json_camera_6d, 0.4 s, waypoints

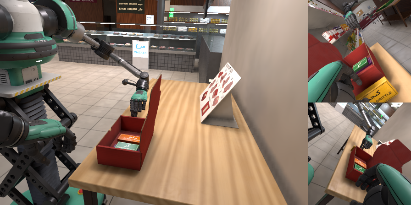R -258 131 483, 3 82 57, 37 -54 76, 31, tips 15 24 124, 21 70 126, 4 70 125, -13 71 122, -27 72 109. L -97 68 914, -9 100 2, 12 -1 99, 18, tips 15 -24 125, 16 -69 125, 6 -44 74, -10 -40 66, -22 -39 60. Base. Camera 487, 4 -92 -39
{"right": {"position": [-0.258, 0.131, 0.483], "rotation": [-0.929, -0.183, 0.321, 0.368, -0.536, 0.760], "gripper": 0.031, "thumb": [0.015, 0.024, 0.124], "index": [0.021, 0.070, 0.126], "middle": [0.004, 0.070, 0.125], "ring": [-0.013, 0.071, 0.122], "little": [-0.027, 0.072, 0.109]}, "left": {"position": [-0.097, 0.068, 0.914], "rotation": [-0.989, -0.094, 0.119, 0.120, -0.012, 0.993], "gripper": 0.018, "thumb": [0.015, -0.024, 0.125], "index": [0.016, -0.069, 0.125], "middle": [0.006, -0.044, 0.074], "ring": [-0.010, -0.040, 0.066], "little": [-0.022, -0.039, 0.060]}, "base": [0.000, 0.000, 0.000]}

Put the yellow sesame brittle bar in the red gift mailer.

{"right": {"position": [-0.258, 0.131, 0.484], "rotation": [-0.929, -0.183, 0.321, 0.368, -0.536, 0.759], "gripper": 0.031, "thumb": [0.015, 0.024, 0.124], "index": [0.021, 0.070, 0.125], "middle": [0.004, 0.070, 0.125], "ring": [-0.013, 0.070, 0.122], "little": [-0.028, 0.072, 0.109]}, "left": {"position": [-0.098, 0.069, 0.911], "rotation": [-0.989, -0.093, 0.119, 0.121, -0.012, 0.993], "gripper": 0.020, "thumb": [0.015, -0.023, 0.125], "index": [0.015, -0.072, 0.126], "middle": [0.006, -0.044, 0.074], "ring": [-0.010, -0.040, 0.066], "little": [-0.021, -0.039, 0.059]}, "base": [0.000, 0.000, 0.000]}
